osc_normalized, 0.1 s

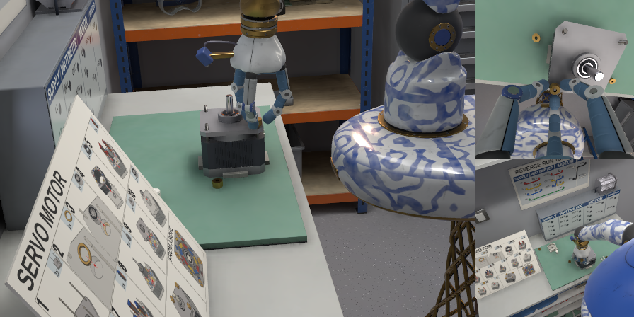R 364 45 117, 6 -5 -100, -37 -93 3, 22, tips 0 -19 147, 17 9 147, -16 9 146. Base. Camera 451 1180 583, -4 -90 -43, -100 7 -5

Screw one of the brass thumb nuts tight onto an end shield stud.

[-0.002, -0.001, 0.005, -0.028, 0.011, 0.350, 0.69, 0.000, 0.000, 0.000, 0.000, 0.000, 0.000, 0.000, 0.000, 0.000, 0.000, 0.000, 0.000]
